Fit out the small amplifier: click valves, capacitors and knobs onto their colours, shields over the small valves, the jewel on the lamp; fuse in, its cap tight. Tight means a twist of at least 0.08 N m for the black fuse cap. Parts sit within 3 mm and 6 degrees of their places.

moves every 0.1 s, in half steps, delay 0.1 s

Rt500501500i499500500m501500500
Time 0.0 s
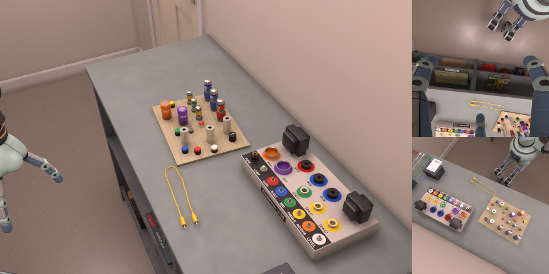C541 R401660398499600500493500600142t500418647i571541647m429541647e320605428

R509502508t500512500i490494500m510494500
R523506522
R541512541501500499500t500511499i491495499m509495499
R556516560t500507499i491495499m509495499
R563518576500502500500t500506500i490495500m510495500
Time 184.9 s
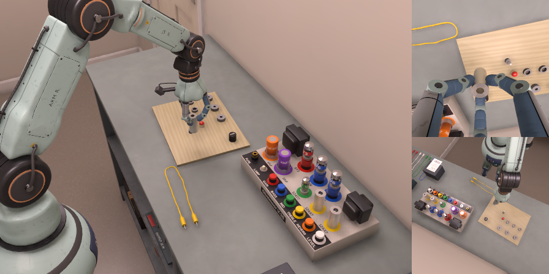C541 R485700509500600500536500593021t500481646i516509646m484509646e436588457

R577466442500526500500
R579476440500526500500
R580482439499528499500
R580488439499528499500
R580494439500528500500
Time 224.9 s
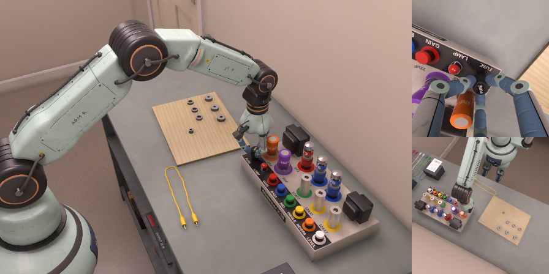C541 R529714485499600498464502593019t500483646i516509646m484509647e463608451

Rt500499500i501501500m499501500
R497500500501492501500t500497500i503502500m497502500
R499500501500474500500t500497500i503502500
R500500500500444500500
R501500501500414500500
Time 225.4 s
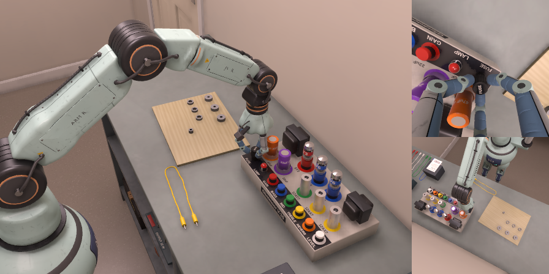C541 R529714486499600498452501588026t500480646i518511647m481511647e463608450

R503500500500402500500t500499500m499501500
R501500501499406499500t500505500i496497500m505497500
R500500500499430499500t500505500
R500500500500456500500i496497500
Rt500501499i498499499
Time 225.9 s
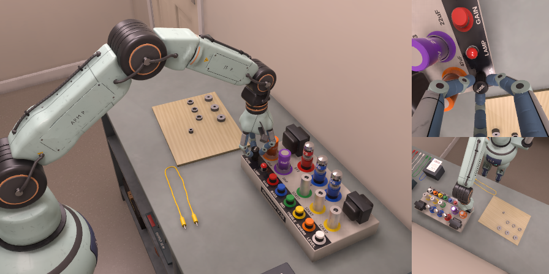C541 R529714486501600498405502531022t500482647i517510647m483509648e462608451

R500500500500504500500t500505498i494496497m508496496
R500500500500536500500t500509496i489493494m513494493
R500500500500566500500t500511495i487492493m515492492
R499500499500580500500i487493493
R499500499500584500500t500509496i488494494m512492494
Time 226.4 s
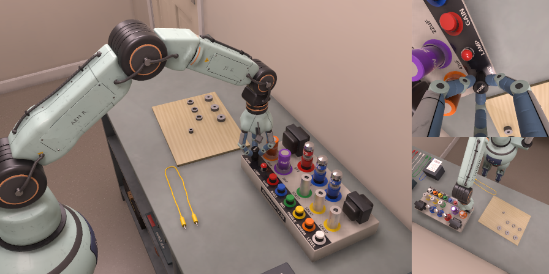C541 R529714486500600498418501557019t500483646i516508646m485509647e462608451

R499500499500582500500t500510496i487494494m513492493
R497498500501578501500t500507497i491495496m510494495
R497498500501552501500t500503499i497498499m504498499
Rt500499500i501500500m499501500
R499500499500494500500t500497500i503501500m498502500
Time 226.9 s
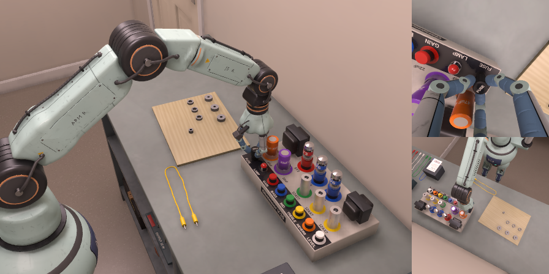C541 R529714486499600498465501594021t500482647i516509647m483509647e463608450

R500500500500474500500t500496499i504502499m497502499
R500500500500444500500t500497500
R501500501499414499500t500498500i502501500
R501500501499402499500
R501500501500406500500t500505500i497499501m504498500
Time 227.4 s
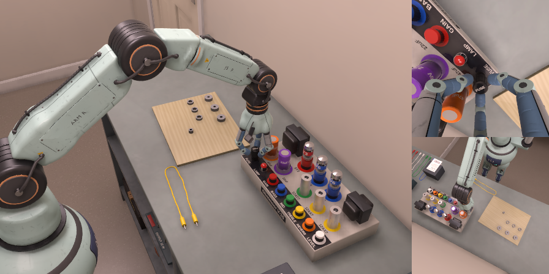C541 R529714486500600498420502559029t500478646i520511646m480511647e462608451

R501500501500428500500
R501500499500458500500t500505500i496498500m504498500
R500500500500482500500t500499500i495497500m505497500
R500500500500502500500t500503499i496497498m504498498
R500500500500536500500t500507497i492495496m509495495
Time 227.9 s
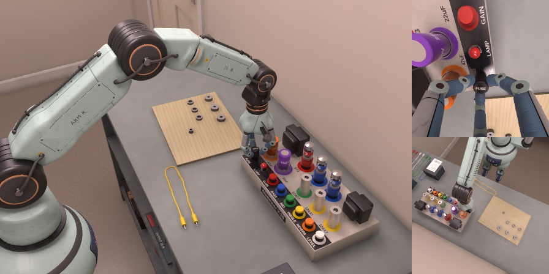C541 R529714486500600498404501527022t500481647i517510647m483509647e462608451

R500500500500568500500t500512495i487493493m513493493
R499500499500582500500t500509496i489495494m511494494
R499500499500582500500t500507496i490496495m509494495
R499500499500582500500t500508496i489495494m510493494
R497500500500578500500t500507497i491496496m508494496
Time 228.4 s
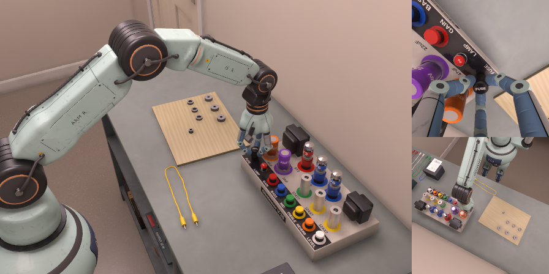C541 R529714486500600498438501579020t500483646i516508646m484509646e463608451

R497498500500552500500t500502500i497499499m503498499
Rt500499500i501501500m499501500
R500500500500494500500t500497500i503502500m498502500
R500500500500474500500t500497500i503502500m498502500
R500500500500442500500
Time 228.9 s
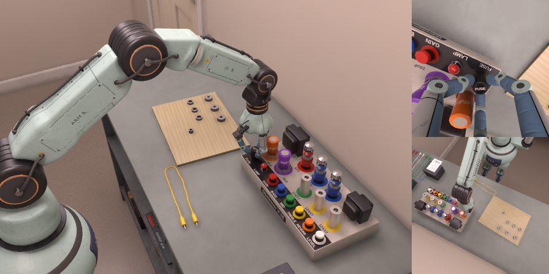C541 R529714486499600498461502592025t500480646i518510646m482510647e463608451

R500500500500416500500
R503500500500402500500t500499500
R503500500500404500500t500505500i495498500m505497500
R501500501500430500500
R500500500500458500500t500505500m505497500
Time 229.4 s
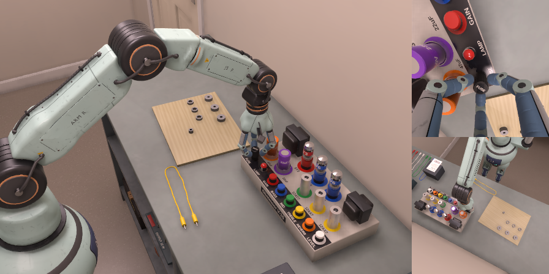C541 R529714486500600498408501539024t500481647i518510647m483510647e462608451

R500500500500482500500t500501499i498499499m502499499
R500500500500502500500t500505497i494496496m507496496
R500500500500536500500t500508496i489493494m512494493
R500500500500566500500t500509496m513494493
R499500499500580500500
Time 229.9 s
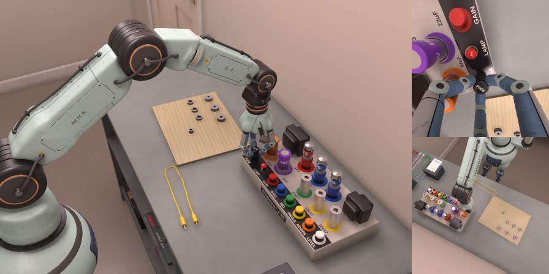C541 R529714486500600498410501543020t500483646i516509646m485509646e462608451

R499498499500582500500t500509496i488494494m511493494
R499498499500584500500t500510496i487494494m512492494
R497498500500578500500t500507497i490495496m509494496
R497498500500550500500t500502499i497498499m503498499
R497498500500520500500t500499500i501500500m500501500
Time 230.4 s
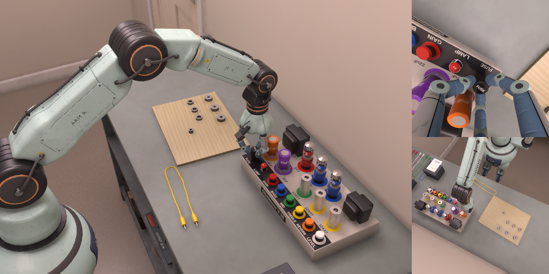C541 R529714486499600498461502592020t500483646i516509646m484509647e463608451

R500500500500494500500t500497500i503501500m498502500
R500500500500474500500t500497500i503502500
R500500500500444500500m498502499
R500500500500416500500
R501500501500402500500t500499500
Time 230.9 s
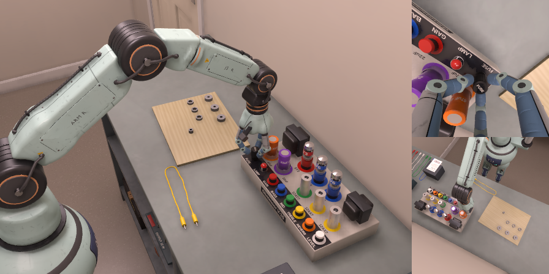C541 R529714486500600498439501579027t500479647i519510647m482511646e463608451

R503500500500404500500t500505500i495498500m503497500
R503500500499430499500t500505500m503497500
R500500500499458499500t500505500
R499500501500482500500t500501499m502499499
R500500500500502500500t500505497i493495496m507497497
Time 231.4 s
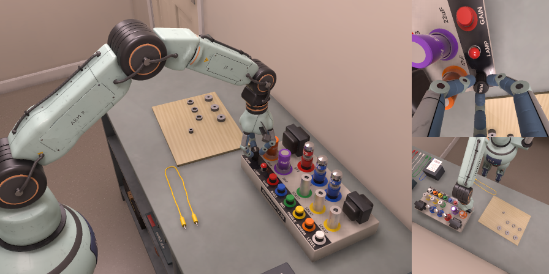C541 R529714486501600498404502527022t500482647i517510647m482509647e462608451

R500500500500536500500t500509495i488492493m512495494
R500500500500566500500t500510495i487491492m513494493
R500500500501580501500i487493493m512494494
R499498499501584501500t500509496
R497498500500582500500i486495493
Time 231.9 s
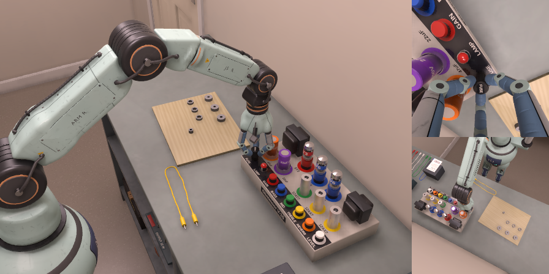C541 R529714485500600498427501569020t500483646i516508646m484510646e463608451

R499498501500576500500
R499498501500548500500
R499498501500518500500
hold
hold
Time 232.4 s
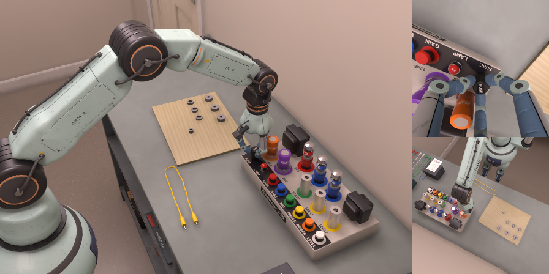C541 R529714485499600498464502593020t500483646i516508646m484509646e463608451

R499498501500502500500t500507497i490497495m508495496
Rt500502499i496499499m503498499
R497498500500490500500t500499500i501500500m499501500
R499498501500474500500t500497500i503501500m498502500
R500500500500444500500
R500500500500414500500i502501500
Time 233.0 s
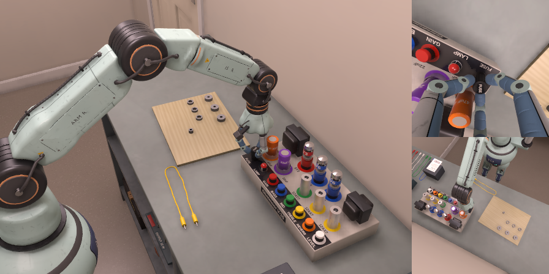C541 R529714486499600498453502588025t500480646i518509646m482510646e463608451

R501500499500402500500
R503500500500404500500t500504500i495499500m503498500
R501500501500428500500i495499500
R500500500500456500500
R500500500t500499500i499500499m499500500
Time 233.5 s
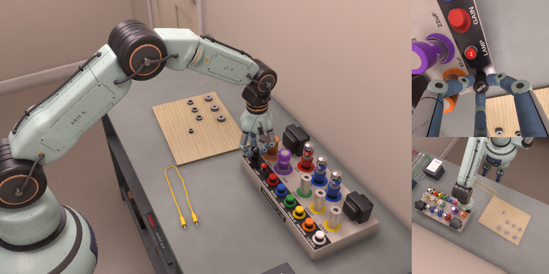C541 R529714486500600498406501534022t500482646i517509647m483510646e462608451

R500502500500504500500t500504498i494496497m504498498
R500502500500536500500t500507497i491494495m509496496
R500500500500566500500
R500500500500580500500
R499500499500582500500t500507497i490495495m508495496
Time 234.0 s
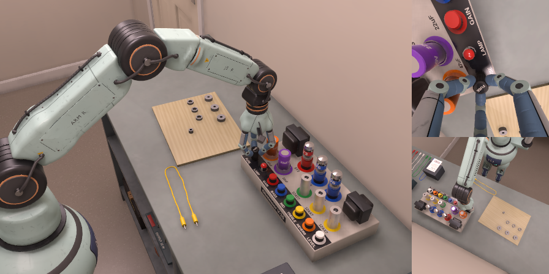C541 R529714486500600498414501550020t500483646i516508646m484510646e462608451

R497500500500582500500t500508497i489494495m509494496
R497500500500578500500t500506497i491496496m507495496
R499498501500552500500t500502499i497499499m503499499
Rt500499500i502501500m499501500
R500500500500494500500t500497500i504502500m498502500
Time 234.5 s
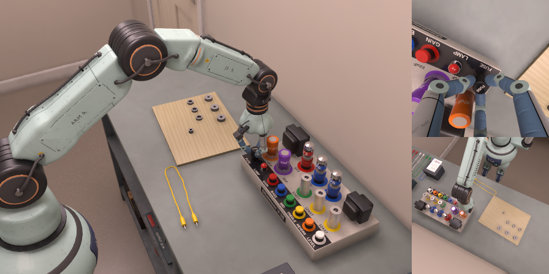C541 R529714486499600498464502593020t500482646i516508646m484509646e463608451

R500500500500474500500m498502500
R500500500500442500500i502501500
R500500500500414500500t500498500i501501500
R503500500500404500500
R503500500500406500500t500504501i496499501m503498501
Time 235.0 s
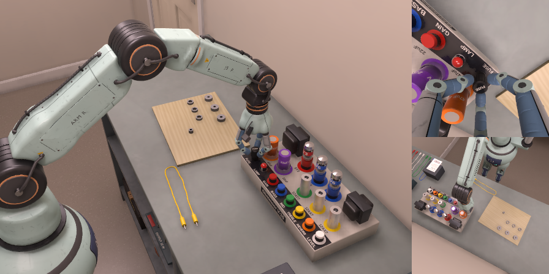C541 R529714486500600498431501573027t500479646i519510646m482511646e462608451

R500500500499428499500t500504500i496499500
R500500500499458499500t500505500i496498500m503497500
R500500500500482500500t500501499i498499499m501499499
R500500500500502500500t500505498i494496497m506497497
R500500500500536500500t500508496i489493494m511495494
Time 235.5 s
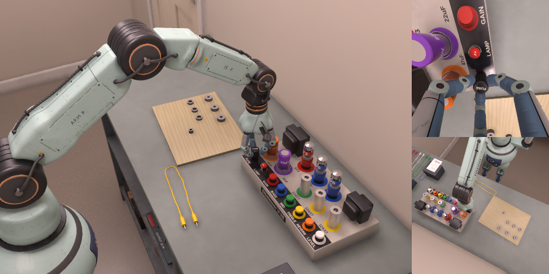C541 R529714486501600498404501526022t500482647i517510647m483510647e462608451

R500500500500568500500t500511495i487492493m514493493
R500500500501580501500
R499498499501584501500m512493494
R499498499500582500500
R497498500500576500500t500507497i491495496m509495496
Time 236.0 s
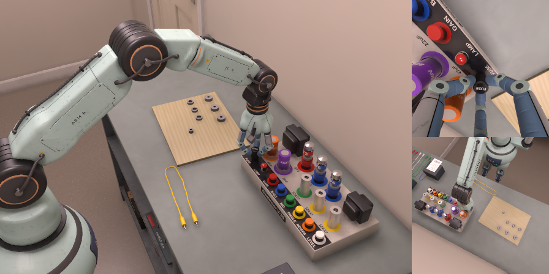C541 R529714486499600498433501574020t500483646i516509646m484509646e463608451

R497498500500552500500t500502499i497498499m503498499
Rt500499500i501500500m499501500
R499498501500494500500t500497500i503501500m498502500
R500500500500474500500
R500500500500442500500i502501500
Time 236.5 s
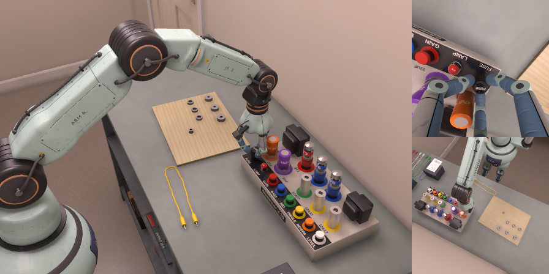C541 R529714486499600498463501593023t500481646i517510646m482510646e463608451

R503500500500414500500t500499500
R503500500500402500500t500498500i501501500m499500500
R501500501499406499500t500504500i496498500m503497500
R500500500499428499500
R500500500500458500500m504497500
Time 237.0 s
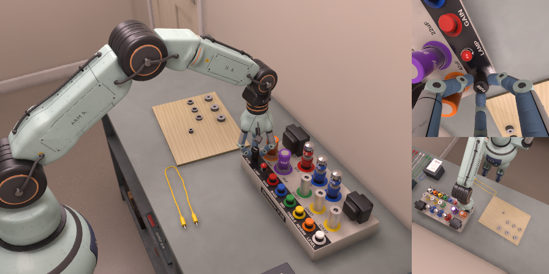C541 R529714486500600498411501545026t500479646i518510646m482511646e462608451

R500500500500482500500t500499500i499499500m501500500
R500500500500502500500t500504498i494496497m506498497
R500502500500536500500t500508496i489493494m511495494
R500502500500566500500t500511495i487491492m513493493
R500500500500580500500t500509496
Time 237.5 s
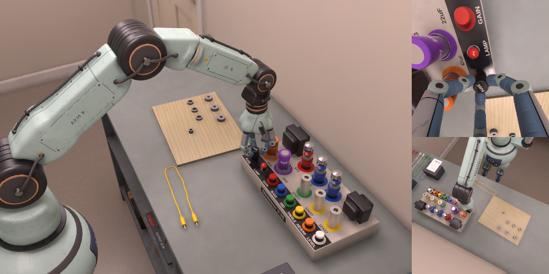C541 R529714486501600498407501537020t500482646i516509647m484509646e462608451

R499500499500584500500i487494493
R499498499501584501500i487494494
R499498499501578501500t500507497i490496496m508494496
R499498499500550500500t500502499i497498499m503498499
R497498500500518500500t500499500i501500500m499501500
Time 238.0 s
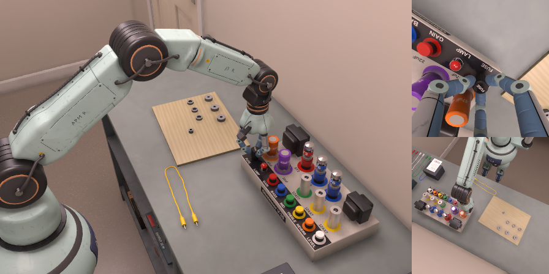C541 R529714486499600498457501590020t500483646i516509646m485509646e463608451

R499500501500494500500t500497500i503501500m498502500
R500500500500476500500
R500500500500444500500
R501500499500414500500
R503500500499402499500
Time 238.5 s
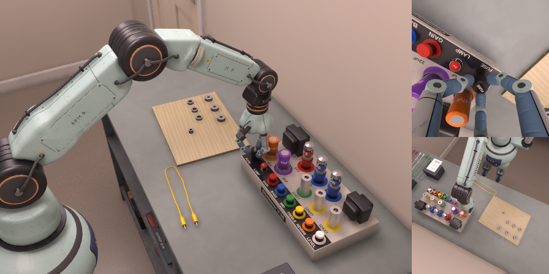C541 R529714486499600498439501579026t500480646i519510646m482511646e463608451

R501500501499404499500t500503501i496499500m503497500
R501500501500428500500
R500500500500458500500t500504500i496498500m503497500
R500500500500482500500t500501499i498499499m502499499
R500500500500502500500t500504498i493496497m507497497
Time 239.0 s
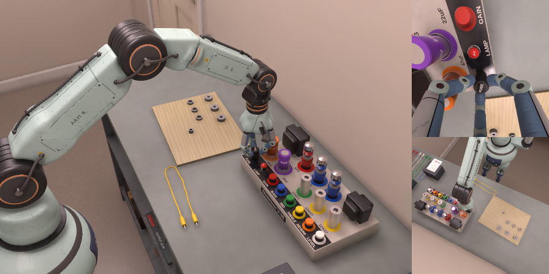C541 R529714486501600498404501529022t500482647i517510647m483509647e462608451

R500500500500536500500t500508496i489493494m512494494
R500500500500566500500t500510495i487492493m513494493
R499500499500580500500t500509496m512493493
R499500499500584500500
R499498499500584500500
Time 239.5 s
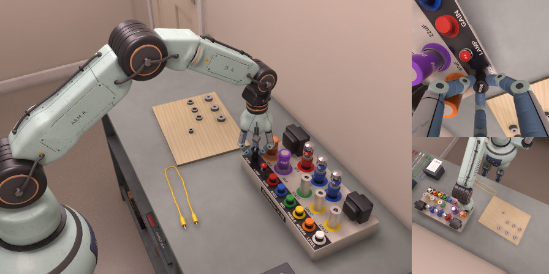C541 R529714486500600497422502563019t500483646i516509646m485509646e463608451

R499498499500578500500i488494494m512494494
R499498499500548500500
R499498499500518500500
hold
hold
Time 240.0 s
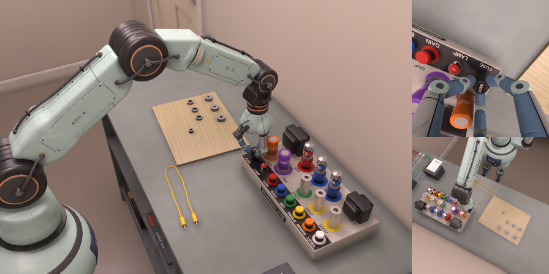C541 R529714485499600498464502593019t500483646i515509646m484509646e463608451

R497498500501500501500t500506497i491495495m509495495
Rt500502499i497498499m503498499
R497498500500492500500t500499500i501501500m499501500
R499498501500474500500t500497500i503502500m498502500
R500500500500442500500
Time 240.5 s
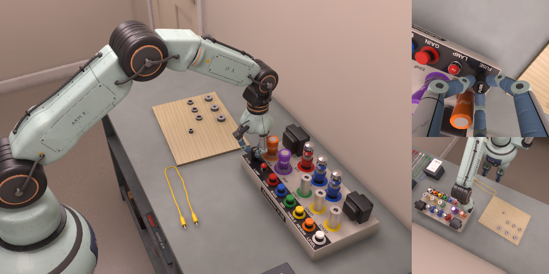C541 R529714485499600498463501593021t500482646i516510646m483509646e463608450

R500500500500416500500
R501500501500402497500i501500500
R501500501500404497500t500504501i497498501m504498501
R500500500500430500500
R500500500500458500500t500504500i497497500m504498500
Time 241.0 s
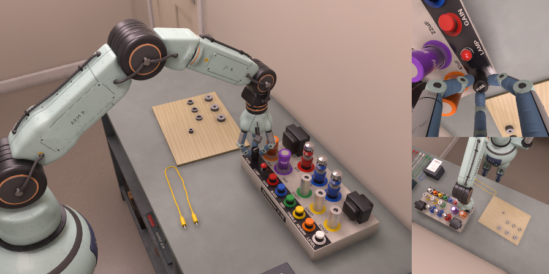C541 R529714486501600498410502544025t500480646i518511646m482510646e462608451

R500502500500482500500t500502499i498498499
R500502500500502500500t500506497i493495496m508496496
R500502500500536500500t500510495i488492493m513493493
R500500500500566500500t500511495i487492493m514492492
R500500500500580500500
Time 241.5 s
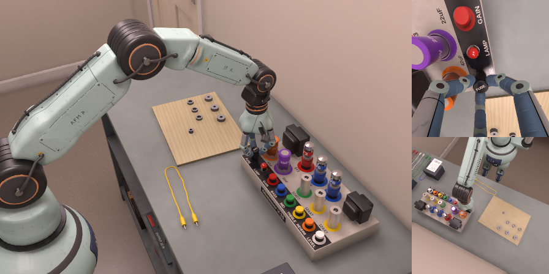C541 R529714486501600498407502537020t500482647i516509646m484509647e462608451

R499500499501582501500m512492493
R499500499501584501500
R497500500499578501500t500508496i490496495m509494495
R497498500499550501500t500503499i497498499m503498499
R497498500500520500500t500499500i501500500m499501500
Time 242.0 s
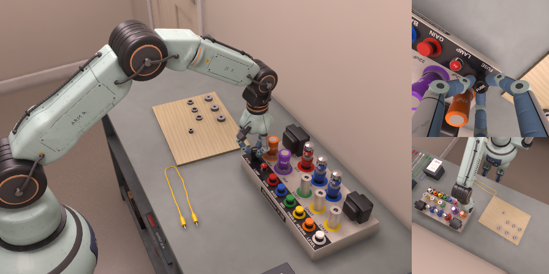C541 R529714486499600498461502592020t500483646i516509646m484509646e463608451

R500500500500494500500t500497500i503501500m498502500
R500500500500474500500t500496500i503502500m498502500
R500500500500442500500
R501498501500414500500i501501500
R501500501500402500500m499500500
